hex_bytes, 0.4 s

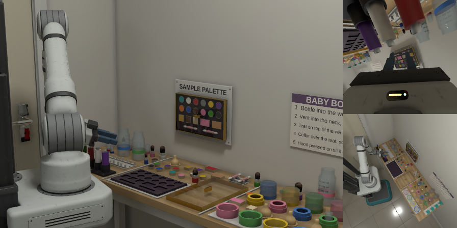R -218 491 1850, 90 33 28, -18 -30 94, 29. Base. Camera 613, 0 21 98, 100 0 0

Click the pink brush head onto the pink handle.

7649DF9B3BA886CCB9BB6800800800
